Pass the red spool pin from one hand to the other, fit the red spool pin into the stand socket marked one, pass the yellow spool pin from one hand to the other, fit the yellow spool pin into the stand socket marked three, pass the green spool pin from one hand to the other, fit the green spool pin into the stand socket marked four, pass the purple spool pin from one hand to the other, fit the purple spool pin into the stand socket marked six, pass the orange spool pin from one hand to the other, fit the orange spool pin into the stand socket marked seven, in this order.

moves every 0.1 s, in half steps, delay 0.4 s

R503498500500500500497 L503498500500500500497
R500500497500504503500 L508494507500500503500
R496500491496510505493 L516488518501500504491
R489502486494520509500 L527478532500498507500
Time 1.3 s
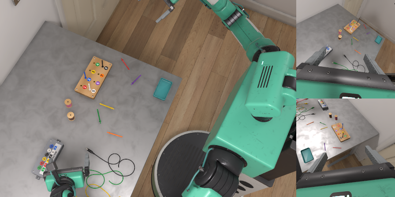C567 R522792472434565461434475570110e627819488 L454787313496565576599491513110e515807224

R485504484492528513495 L534472545501498512485
R484506479492532516500 L539466551501498514500
R484506479492532516495 L539464555501498514493
R483506478491534514500 L542462559499498516500
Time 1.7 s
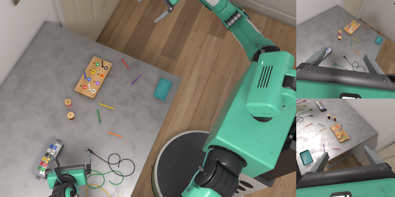C567 R521792471431563464438474574102e628820488 L456786315494564576599493514103e514807224

R483506480491534514495 L542464559500498517494
R483506480492534516500 L541464557502498516500e467494533
R484506479492534516494 L542462559502498516493e460496543
R486508478491534514500 L542462559501498514500
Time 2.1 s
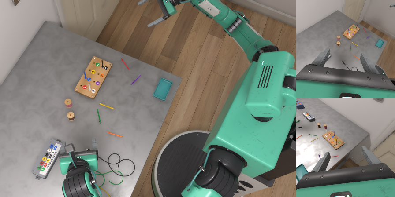C567 R518793467418553478459474587092e631826484 L463779327487563576599503515088e511804225

R486510478491534512495 L543462557501498514494
R486512478492536509500 L542464556502498516500
R486514478490536507494 L541464557502500516494
R488514481492532506500 L535468549501500514500
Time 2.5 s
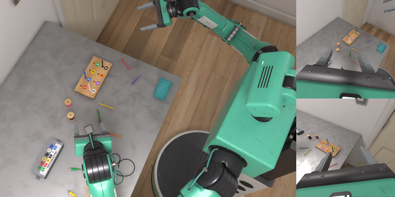C567 R514795462410543496485477596081e630835478 L472772339478561576598514517075e504801231

R492512486495524504500 L529472538500500510500
R491500482497518502500e484482515 L525480529500498507500
R490500480497516502500e514406602 L523482528500498507500
R499508496496514501500e538362637 L520484523500500507500
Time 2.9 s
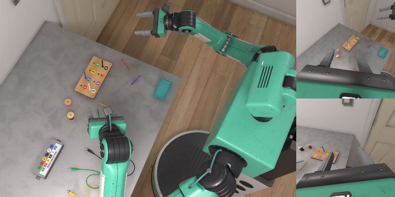C567 R511797459409538514508483598070e623844467 L479765350472559576596523518063e495798243

R507512510e537380605
R508504507497502500500e522410566 L505496504
Re513426548
Re510430540
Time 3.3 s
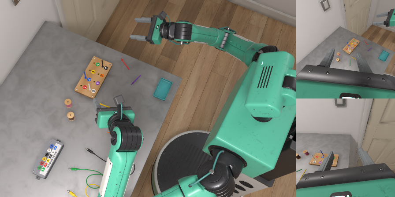C567 R508798454411536527523486596070e620839472 L484761357467557576594529519063e489795252

Re507432535
Re506434531
Re503434528
Re502436523
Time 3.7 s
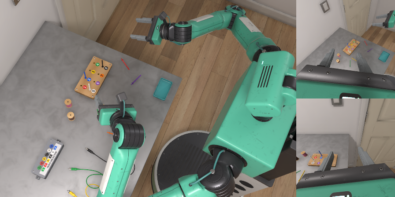C567 R508800455412537530527488595070e626818489 L485760359466556576593531518063e488795254

Re500438520
Re500440517
Re498442514
Re498440514
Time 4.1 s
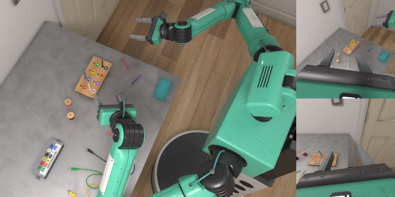C567 R508800456412537530527488596070e627804495 L485760359466556576593531518063e488795254

R503498500e496440511
R499502496497506500494e476440505 L510490510500500503493
R494512485492520499500e439432499 L524478532502498509500
R489522478490532497490e404428490 L536468551501498514494
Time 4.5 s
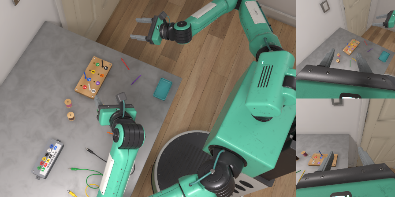C567 R508800455412537529527488596070e627792499 L485760359466556576593531518063e488795254

R489526478490536497500e396460478 L541464557501498514500
R492528479489536496494 L541462557501498514493
R493528478487536492500 L543460557500498517500
R493528475487536492495 L546460558500498517494
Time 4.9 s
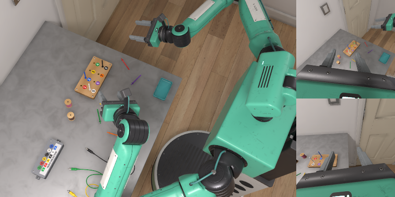C567 R507802454415538536536492593059e622779500 L488757363464554576592534519050e486793258

R493532475487534492500e417516460 L543462557501498514500
R492532473487534492495e421504459 L542462556501498514494
R492530473487536492500e422492456 L541462554501498514500e494436562
R493526475490532493497e431490459 L536468548501500514497e498436544
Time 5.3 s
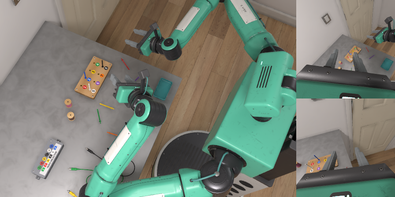C567 R505809450428545553558497581048e602776495 L496750375457550575587545521037e479784277

R496520481492524493500e450492467 L528474537501500512500e501456534
R499512486495516496500e469494479 L520482523e503476528
R501506492496508498500 L513490510
hold
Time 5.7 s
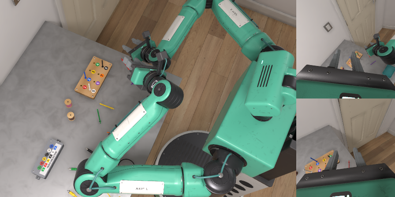C567 R503815445444553563575500566043e586777487 L503743386451546574582552522031e477772293

R502498499
hold
hold
hold
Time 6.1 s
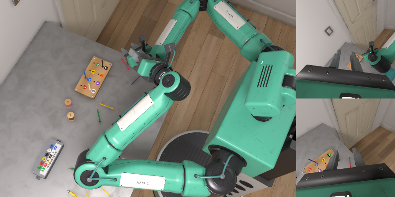C567 R502818442454558568583500556040e578775482 L507739392449543574580556522028e477765299

R504496499 L504498499
hold
hold
R502498499
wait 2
R502504499e499508498 L503504498e502508499
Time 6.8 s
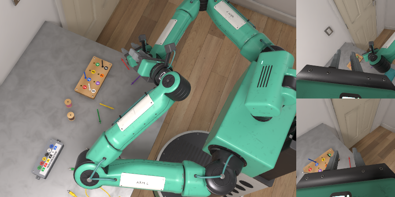C567 R503818442454558567583500556040e579775482 L507739392449543575580556522028e477765299

R502518499e499520498 L503516498e502520499
R502532499e499534498 L502532499e502536499
R502544499e500544500 L500544500e500548497
R502554499e500552500 L502554499e499554496
R503546500e500546500 L504546499e500548497
R503538500e500542500 L504540499e500544500
